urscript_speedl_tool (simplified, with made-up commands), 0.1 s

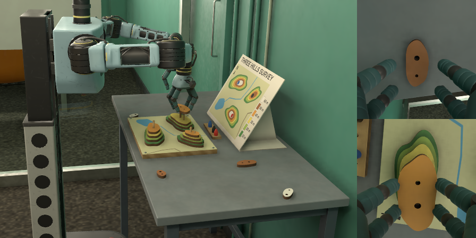R 31 604 1824, -1 100 0, -90 -1 -44, 39, tips 19 -26 130, 19 29 131, -19 28 131, -19 -27 131. L -3 644 2263, 0 100 -1, -100 0 -6, 48, tips 19 32 132, 19 -31 131, -19 -32 131, -19 32 131. Base. Camera 1521, 1 34 94, 100 -3 0

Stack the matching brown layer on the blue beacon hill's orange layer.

right: speedl(in_tool([-0.006, 0.000, 0.044, 0.00, 0.00, 0.00]), a=5)
right: rq_move(200)
right: set_thumb([0.000, 0.000, 0.000])
right: set_index([0.000, 0.000, 0.000])
right: set_middle([0.000, 0.000, 0.000])
right: set_ring([0.000, 0.000, 0.000])
left: speedl(in_tool([0.000, 0.000, 0.000, 0.00, 0.00, 0.00]), a=5)
left: rq_move(146)
left: set_thumb([0.000, 0.000, 0.000])
left: set_index([0.000, 0.000, 0.000])
left: set_middle([0.000, 0.000, 0.000])
left: set_ring([0.000, 0.000, 0.000])
set_base([0.000, 0.000, 0.00])
